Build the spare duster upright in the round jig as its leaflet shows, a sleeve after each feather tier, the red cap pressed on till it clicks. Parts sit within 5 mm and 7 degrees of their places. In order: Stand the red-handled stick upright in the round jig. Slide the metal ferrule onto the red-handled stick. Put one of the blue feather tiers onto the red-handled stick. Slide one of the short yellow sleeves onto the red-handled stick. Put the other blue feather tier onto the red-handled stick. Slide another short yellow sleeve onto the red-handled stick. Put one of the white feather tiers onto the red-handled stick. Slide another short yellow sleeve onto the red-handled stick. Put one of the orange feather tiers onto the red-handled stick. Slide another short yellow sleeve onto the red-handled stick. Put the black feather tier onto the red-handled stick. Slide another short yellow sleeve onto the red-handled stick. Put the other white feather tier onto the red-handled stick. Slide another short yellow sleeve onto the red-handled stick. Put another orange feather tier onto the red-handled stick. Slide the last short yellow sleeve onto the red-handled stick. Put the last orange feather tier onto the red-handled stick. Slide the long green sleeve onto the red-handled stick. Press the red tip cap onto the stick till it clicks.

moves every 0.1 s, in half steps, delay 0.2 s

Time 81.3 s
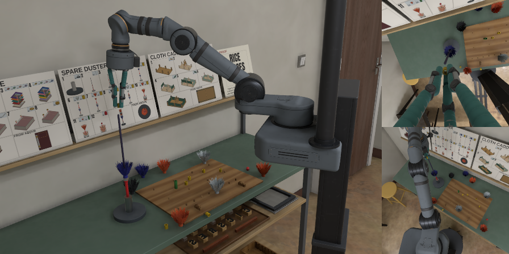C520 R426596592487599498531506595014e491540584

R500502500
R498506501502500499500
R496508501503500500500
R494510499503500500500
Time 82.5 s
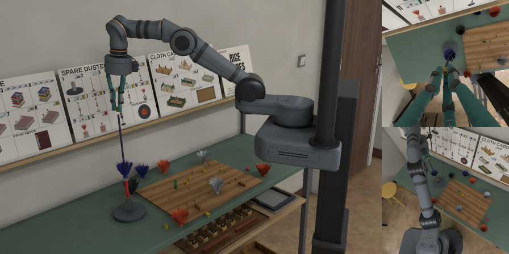C520 R424600592487599503532501595014e491540582

R497508500
R500508500
hold
R501504502
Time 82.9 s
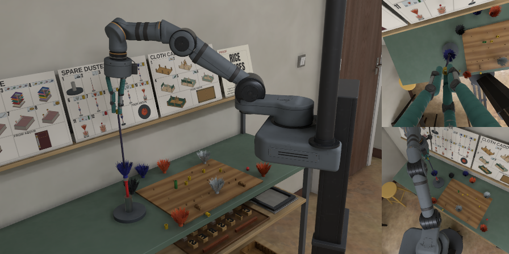C520 R424603592488599504532501595014e491540582

hold
R500506500
R500506500
R500506500
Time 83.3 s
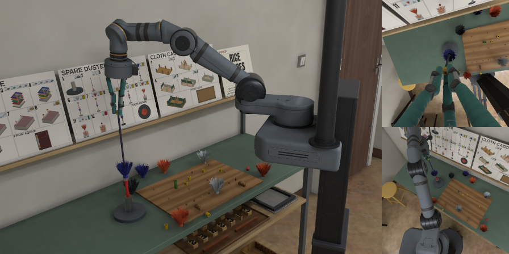C520 R424603592487599504532501595014e491540582

R499508498
R499510498
R500510500
R500506500
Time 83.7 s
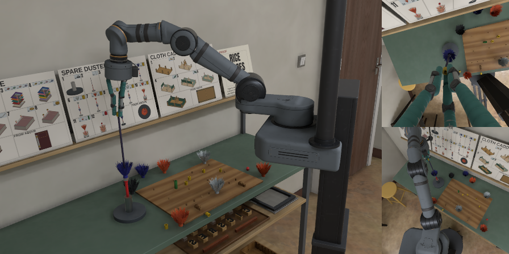C520 R424605592487599503532501595014e491540582

hold
hold
R500506500499500498500
R500516500498500497500
R498530501492502496500
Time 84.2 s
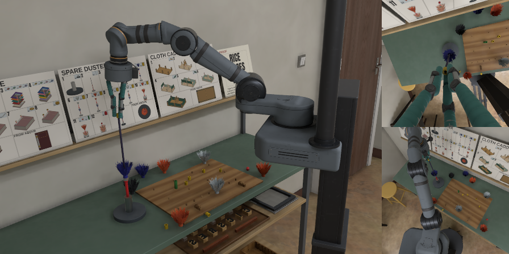C520 R424606592487599503532501595014e491540583

R498540501486502496500
R501548504477504500500e499524547
R501550504469508506500
R502550506465510507500
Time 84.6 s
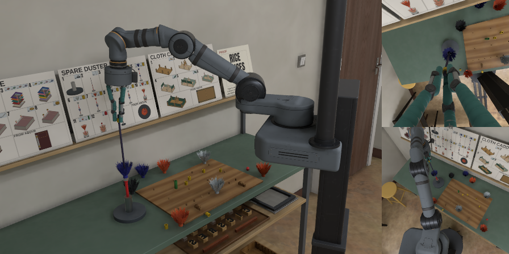C520 R424613592491599496533507594014e489545588

R501552502463508508500
R496554498465508510500
R498558501466508509500
R501564502475506507506
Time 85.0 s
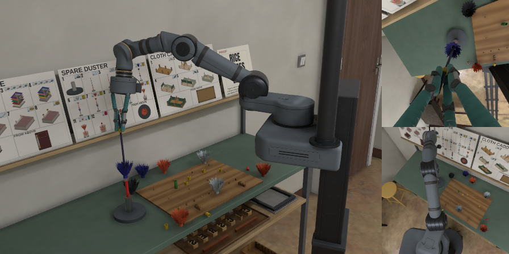C520 R424624593485595473538531587015e492549600

R501568502485504504500
R500580497
R498584497502502499500
R498584497504500499500
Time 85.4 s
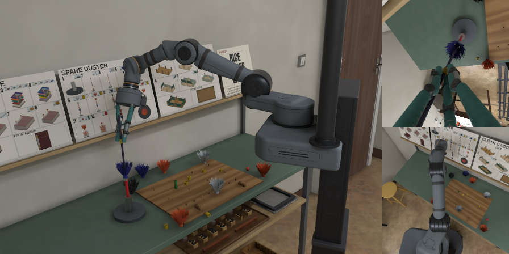C520 R424637593480589459540546580016e492556607

R500576500504500499500
R503564500
R500554500503500500500
R500538500
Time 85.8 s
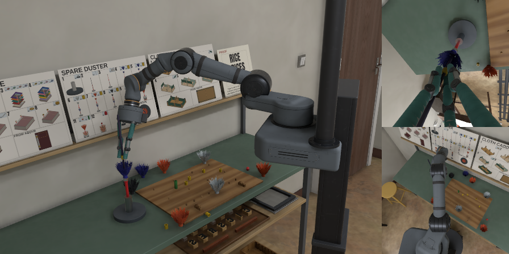C520 R424654593481590460540544580016e489564606

R499522498503500500515
R500510500
hold
hold
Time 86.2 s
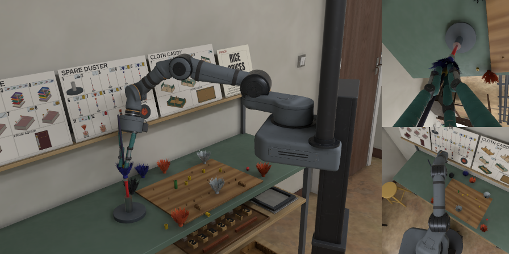C520 R424662593481590462540543581021e487567606

hold
hold
R502492503
R505480509
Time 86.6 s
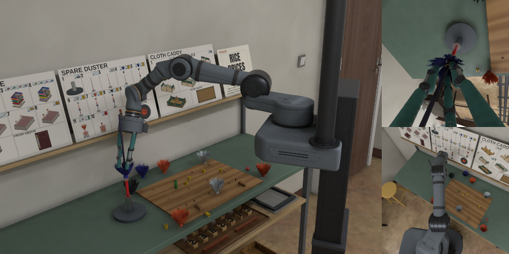C520 R424662593481591462540542581031e487567606

R508466517
R512458521
R515464529e520482520
R520482535503500500540
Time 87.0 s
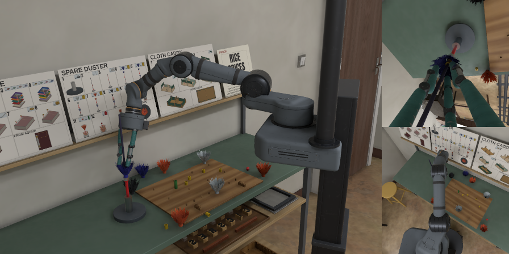C520 R425656595481591462540542581031e490562608

R523504543507502502540
R525522544512500506540
R526540543520500510540
R529550543529500511540
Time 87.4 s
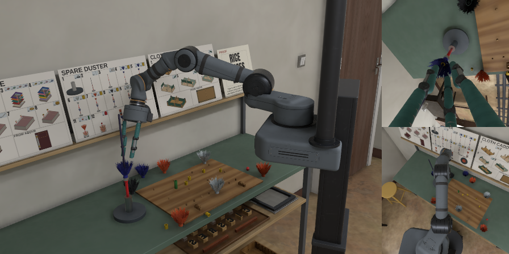C520 R430654603479592466540540582039e495559612

R527554545531502511540
R525554544533502512538
R523554545533500512500
R522552547533500512500e499502488
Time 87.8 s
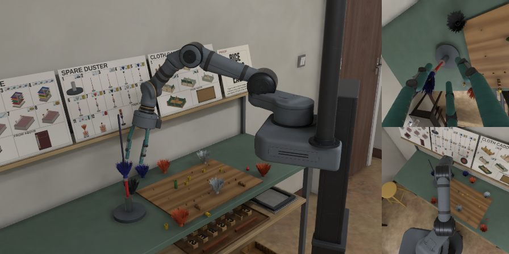C520 R435665613471595485538526589074e499556611

R522554551533500512500e491514492
R522556554531502511500e492530496
R520558558529502508500e498544501
R520562561528502506500
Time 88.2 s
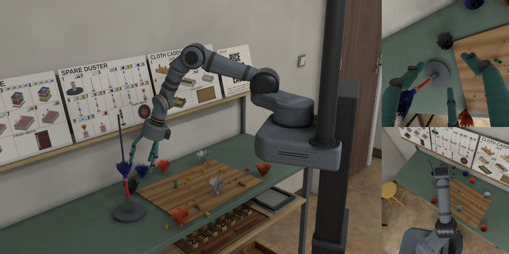C520 R440677623462592507536508593098e499560610

R512564564527500505500
R505562565525500503500
R498556568524500501500
R493550569524500501500
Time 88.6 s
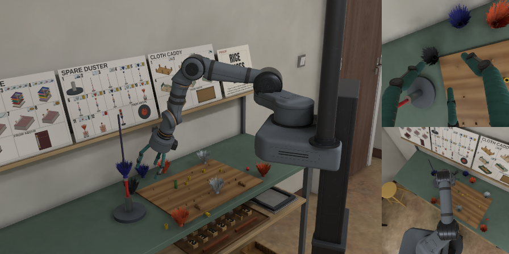C520 R443690637459587525537491593098e497574612

R486540570523500500500
R482532568520500500500
R479520560516500500500
R481512550511500501500
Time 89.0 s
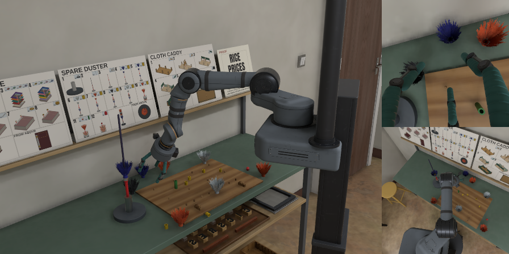C520 R442700652458582539536476590098e494587616

R484506535
R489504521503500500500
R493502511
hold
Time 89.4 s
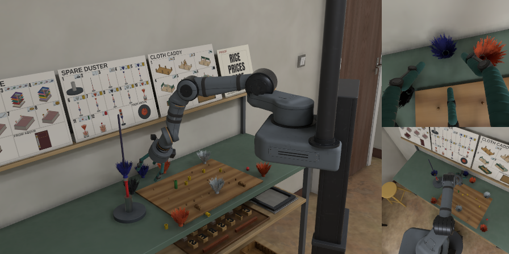C520 R438703662458579544536470588098e494592618

hold
hold
R494500505
R490502513500498500500
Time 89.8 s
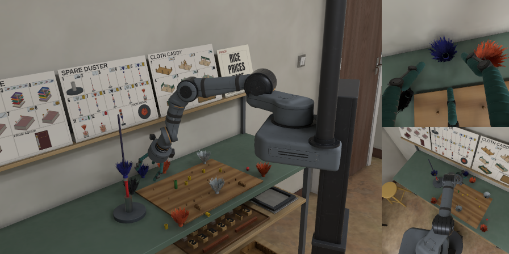C520 R438703662458579545536469588098e494592618

R481506525500494500500
R476510534500492500500
R471512538500492500500
R470514536500494500500
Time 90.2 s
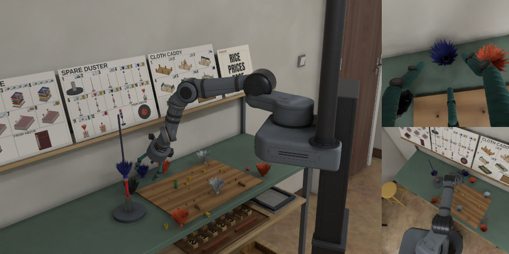C520 R435704666457579544534469589098e494596621

R472514529
R479512519501498502500
R487510513
R492506509
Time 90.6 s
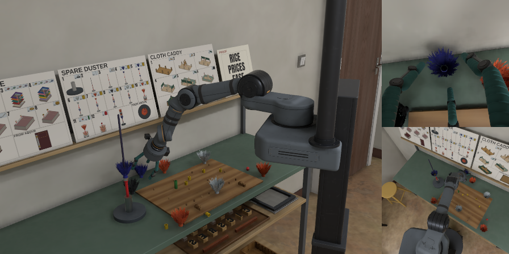C520 R429707673456579542531469590098e494604621

hold
R496502501500500500500
hold
R498502501500500500460
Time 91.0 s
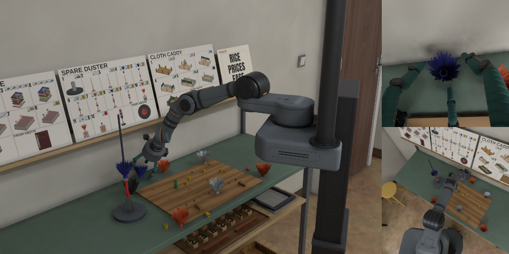C520 R428707674455579542530469590098e494607619

R498502501500500500460
R498502501500500500460
R498500501500500500460
R498500501500500500460
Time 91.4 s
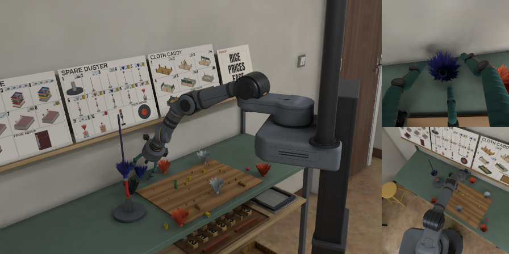C520 R428708675455579542530469590087e494607619

R498500501500500500465
R500500500
hold
hold
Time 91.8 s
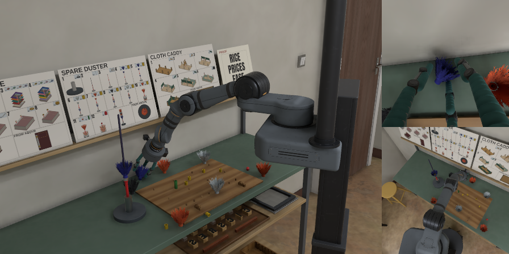C520 R428708675455579542530469590052e494607619

R500500500500500500497
hold
hold
hold
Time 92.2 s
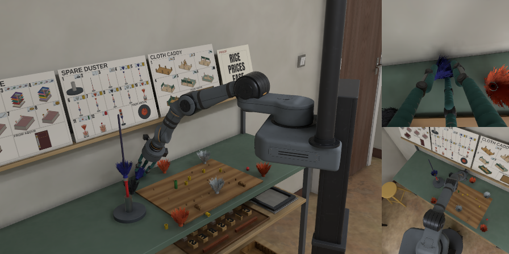C520 R428708675455579542530469590038e494607619

hold
R500500500500500500540
R500500500500500500540
R500500500500500500540
R500500500500500500540
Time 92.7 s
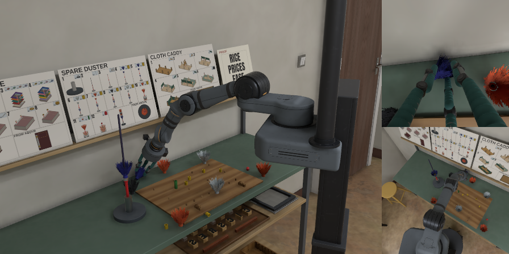C520 R428708675455579541530470590044e494607620

R500500500500500500540
R500500500500500500538
hold
hold
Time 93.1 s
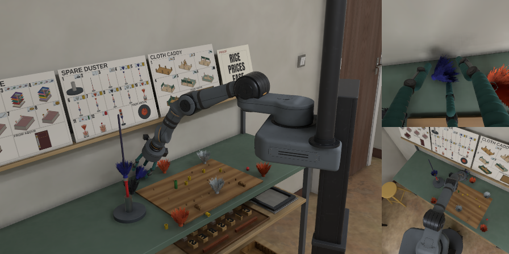C520 R428708675455579541530470590078e494607620

hold
hold
R504500499500502500500
R509496493e500476510
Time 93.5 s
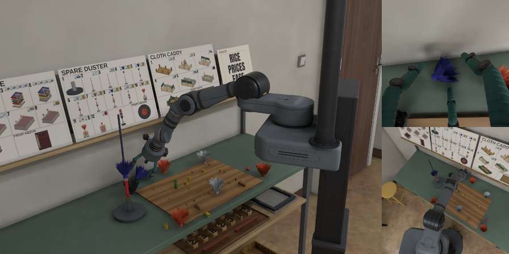C520 R428707675455579542530470590098e494607620

R514490486e502466519
R521486481e507460515
R535484470
R542482459
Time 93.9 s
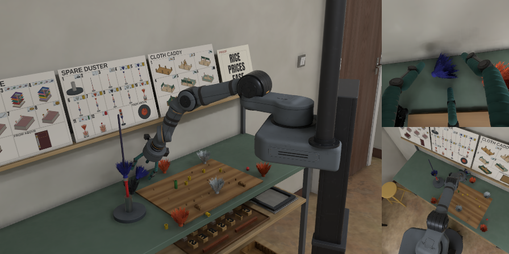C520 R431706672455579542531469590098e494601622

R536486464
R524492476
R511498489
hold
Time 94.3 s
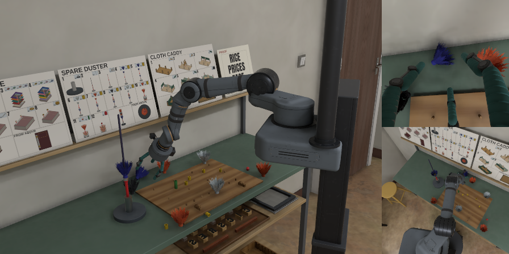C520 R438703665455579542531469590098e497593622

hold
R500500500500498500500
hold
R502500499500500500500
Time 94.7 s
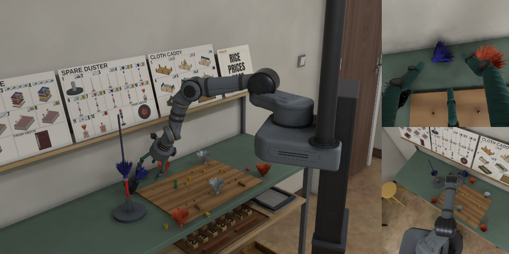C520 R438703665455579542530469590098e498593622

hold
R498500501
R492502506
R486506514
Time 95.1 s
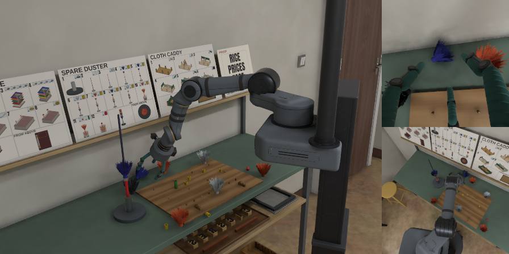C520 R438703664455579542530469590098e498593622

R475512523
R464514531
R464516528
R472516522
